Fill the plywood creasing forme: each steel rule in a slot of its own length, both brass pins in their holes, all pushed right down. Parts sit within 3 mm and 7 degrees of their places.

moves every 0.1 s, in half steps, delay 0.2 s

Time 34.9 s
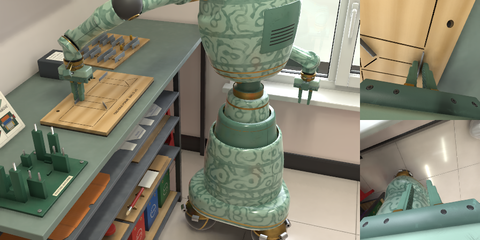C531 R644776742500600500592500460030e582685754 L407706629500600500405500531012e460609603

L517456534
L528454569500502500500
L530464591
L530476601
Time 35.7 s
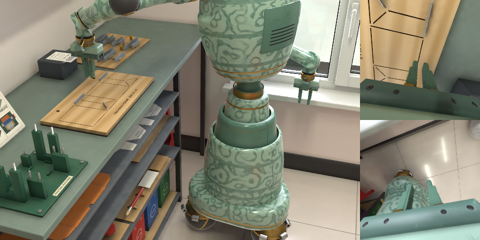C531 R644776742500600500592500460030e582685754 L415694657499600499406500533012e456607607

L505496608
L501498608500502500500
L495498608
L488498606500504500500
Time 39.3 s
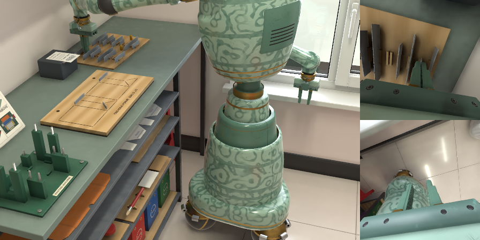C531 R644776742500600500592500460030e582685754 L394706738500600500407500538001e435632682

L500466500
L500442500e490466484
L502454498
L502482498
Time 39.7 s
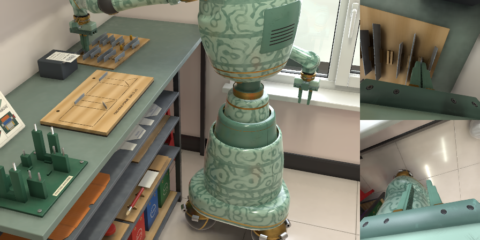C531 R644776742500600500592500460030e582685754 L394701739500600500407500538001e434629680

hold
hold
L512480484500502500500
L523462463500506500500
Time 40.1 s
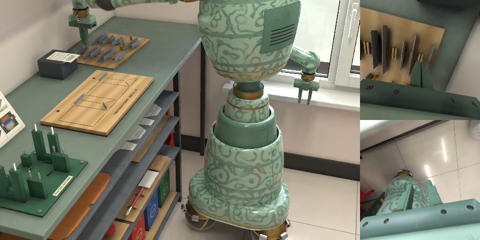C531 R644776742500600500592500460030e582685754 L394697738500600500407500538001e434627680

L537458437500512500500
L548466417500516500500
L554476405500518498500
L554484401500520498500
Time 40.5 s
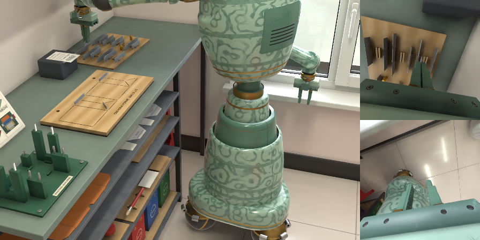C531 R644776742500600500592500460030e582685754 L400691729500600500410500543001e431623662

L550490399500520498500
L548492397500520498500
L548494395500520498500
L546496395500518498500
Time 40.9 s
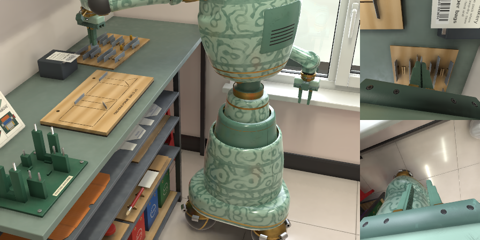C531 R644776742500600500592500460030e582685754 L411688709500600500416499555001e435619639

L542498395500518498500
L540500395500520498500
L538500393500520498500
L533502391500520498500e568470416
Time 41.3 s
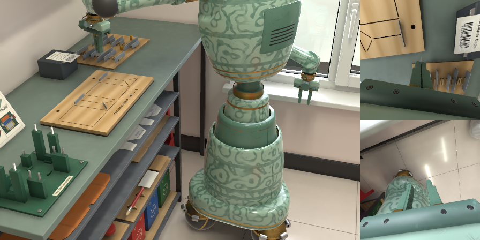C531 R645776742500600500592500460030e582685754 L420687688500600501425499566001e445613619

L531502391500520498500e572474424
L529504391500520498500e578476428
L525506391500518500500e579476440
L523508391500518500500e581480446
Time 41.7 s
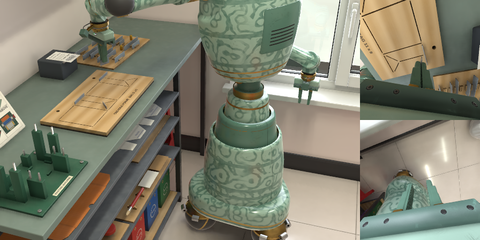C531 R644775742500600500592500461030e583685754 L427687666501600501435500576001e460607603

L519512392500518500500e579486454
L518516394500518500500e575492462
L516526394498518500500e569502468
L512532400498518498500e555510477
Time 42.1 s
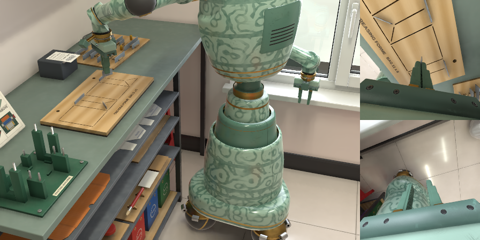C531 R645776742500600500592500460030e583685754 L432690643501600502445499584001e477604593

L508538426500512498500
L505538458500506500500
L502524482
hold
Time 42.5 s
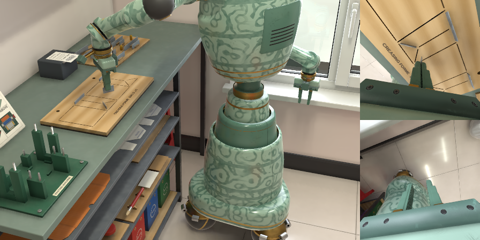C531 R645776742500600500592500460030e582685754 L435697625503600502454500589001e485606590

hold
hold
hold
hold
L500498502
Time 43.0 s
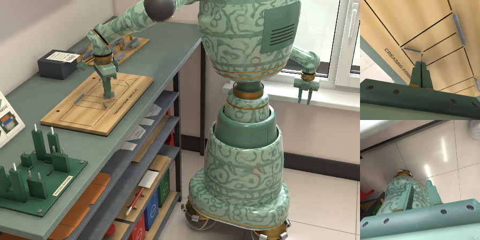C531 R645776742500600500592500460030e582685754 L435699624502600501455500589001e485607590

hold
hold
L500500500
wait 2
L500504500
L500508500
L500510500
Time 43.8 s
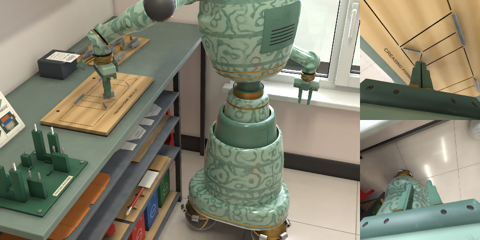C531 R645776742500600500592500460030e582685754 L435699624502600501455500589001e485607590

L498510500
L498512502
L500512502
L500512500
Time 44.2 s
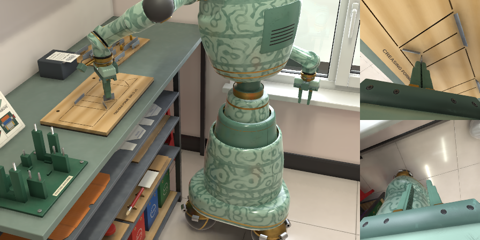C531 R645776742500600500592500460030e582685754 L434701624502600501455500589001e484608590

L500510500498500500500
L500510500498500502500
L500514500498500504500
L500512500e504510498
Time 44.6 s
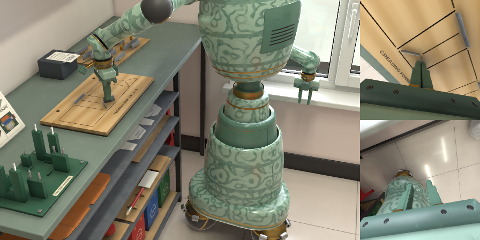C531 R645776742500600500592500460030e582685754 L435703624502600501455500589001e483608590

L500510500e500512500
L500508500
hold
hold
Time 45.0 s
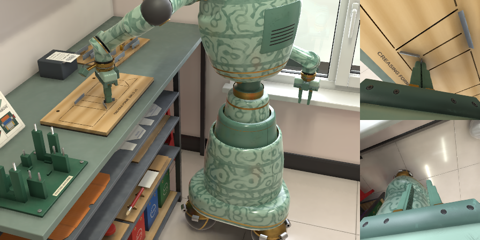C531 R645776742500600500592500460030e582685754 L435706624500600500455500589001e483610590

L500500500
hold
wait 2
L500500500500500500511
hold
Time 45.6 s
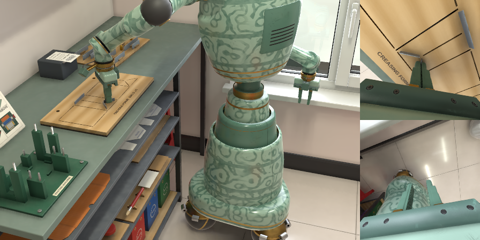C531 R645776742500600500592500460030e582685754 L435706624500600500455500589001e483610590

hold
hold
L500492500
L500478500
L498464514500498500500
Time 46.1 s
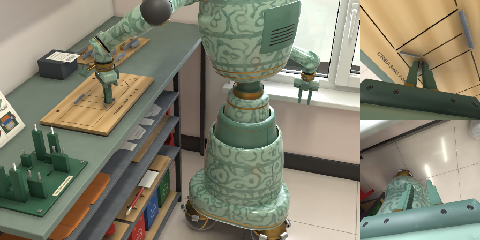C531 R645776742500600500592500460030e582685754 L435706624500600500455500589012e483610590

L489456548500494500500
L482458580500490500500e454492519
L480470596500486500500e437502529
L482480602500484500500e431506536
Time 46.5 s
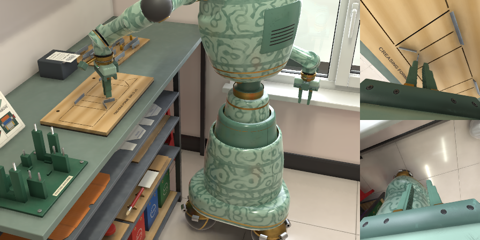C531 R645776742500600500592500460030e582685754 L433698631500600500452500588012e479606592

L486486604500484498500e427512542
L488488606500484500500
L491490608502484500500
L496494606502484500500
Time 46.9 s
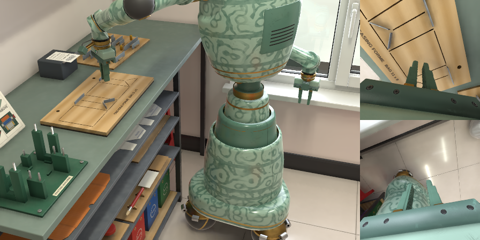C531 R644776742500600500592500460030e582686754 L429694652501600499443501582012e464608600

L498496606500484500500
L501496608500482500500
L505498608500482500500
L508498606502484500500
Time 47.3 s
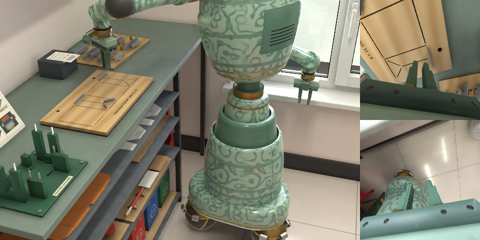C531 R644776742500600500592500460030e582686754 L428693675500600499434501575012e449612614

L510498606502484500500
L514498606502484500500e456518587
L518500604500484500500
L520498604500484502500
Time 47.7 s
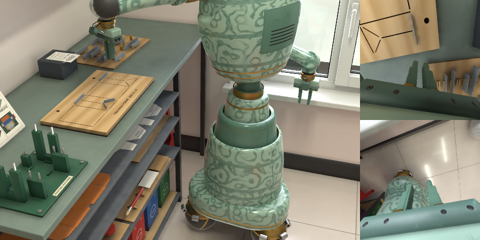C531 R644776742500600500592500460030e582686754 L429693697501600500425501566012e438618631

L524500603500482502500
L526500603502482500500
L530504601502484500500
L534506599500484500500
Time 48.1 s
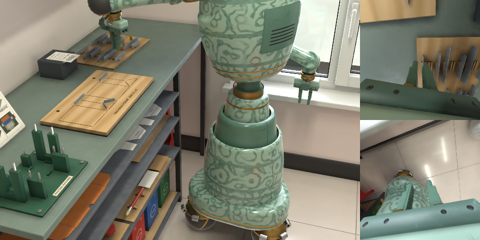C531 R645776742500600500592500460030e582685754 L433693719500600499417500556012e432621652

L536506599500484500500
L538508599502484500500
L540514597502484500500
L540518585502486502500
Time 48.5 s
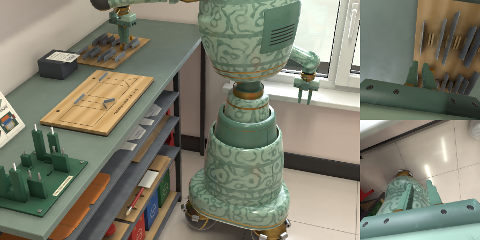C531 R645776742500600500592500460030e582685754 L440695740500600499411501546012e432624674

L531524563502492502500
L519522538502496500500
L508512516
hold
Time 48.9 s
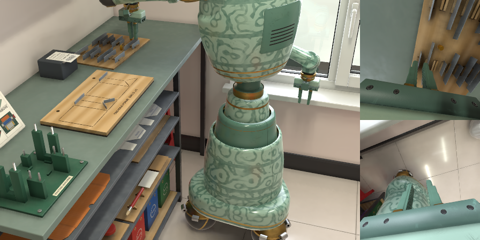C531 R645776742500600500592500460030e582685754 L447699756500600500408500538012e436627688

hold
hold
hold
L500522498e502504504
L500540498
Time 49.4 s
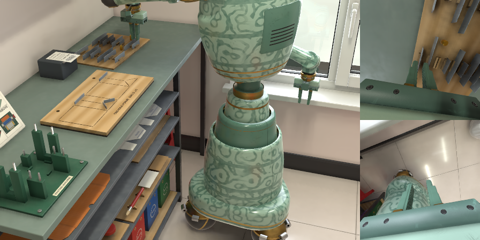C531 R644776742500600500592500460030e582685754 L447700758500600500407500538012e436627688

L500532498
hold
hold
L500498500500500500488
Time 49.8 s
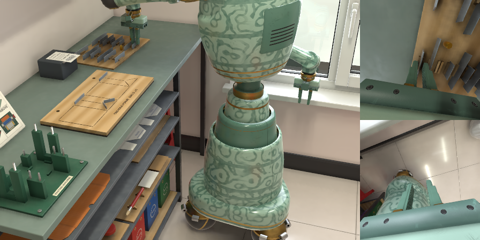C531 R644776742500600500592500460030e582685754 L447706757500600500407500538012e437629689

hold
hold
hold
L500494500
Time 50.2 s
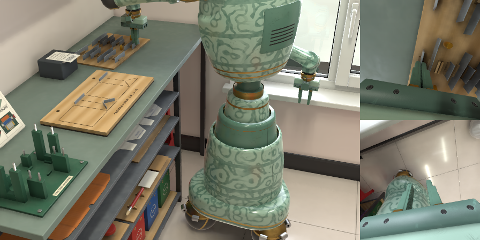C531 R645776742500600500592500460030e582685754 L447706757500600500407500538001e437629689

L500468500
L500442500
L500452498
hold
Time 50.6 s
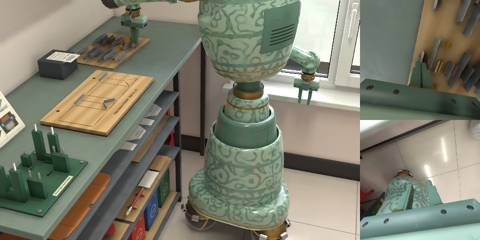C531 R644776742500600500592500460030e582685754 L447701758500600500407500538001e436626689

hold
hold
hold
hold
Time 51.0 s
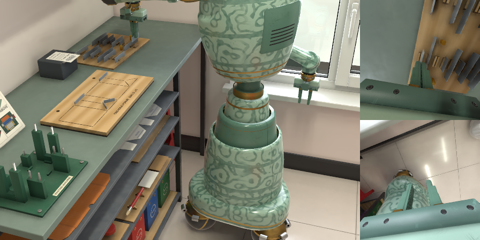C531 R645776742500600500592500460030e582685754 L447697757500600500407500538001e436625688

L502498500
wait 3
L489486478
L475472455
L462470429
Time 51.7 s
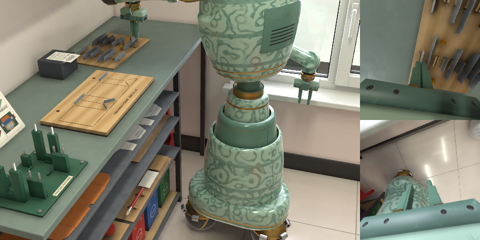C531 R645776742500600500592500460030e582685754 L447696756500600500408500538001e435624687

L456478413500498500500
L454486405
L456488401
L460492399500498500500
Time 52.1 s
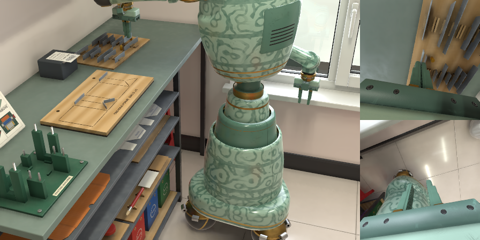C531 R644776742500600500592500460030e582685754 L438691739500600501407500537001e431621669

L464494399
L468496399
L470496397498498500500
L474496395
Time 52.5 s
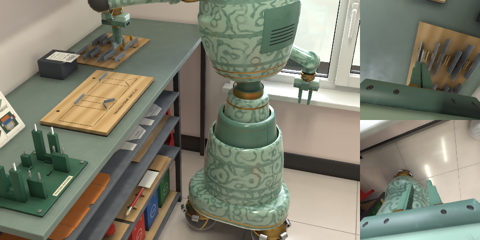C531 R645776742500600500592500460030e582685754 L431690718500600501407499536001e433619647

L480498394500498498500
L483500392
L487500392500498500500
L491500392
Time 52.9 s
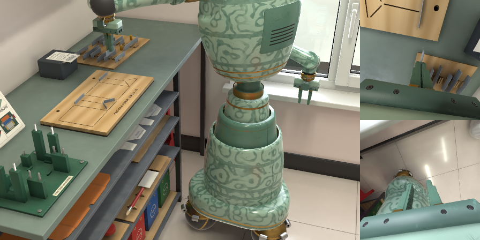C531 R645776742500600500592500460030e582685754 L427690699500600501406500535001e438617632

L497500392500498500500
L501500392e564486424
L505502392500498500500e570488428
L510504394500498500500e573490436
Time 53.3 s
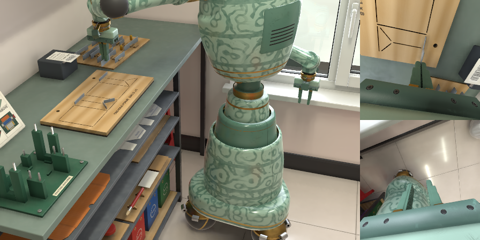C531 R645776742500600500592500460030e582685754 L426690673500600502406500534001e453611610

L511504392
L518504396
L522506395500498500500e583490452
L526510395e583494458
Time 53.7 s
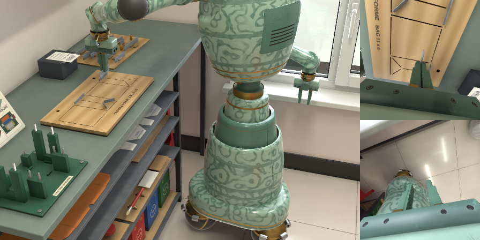C531 R644776742500600500592500460030e582686754 L429690651500600502406499533001e469608597

L528512395500498500500e581496466
L530518399e577498472
L532522405500498498500e572506478
L526528427e552510485
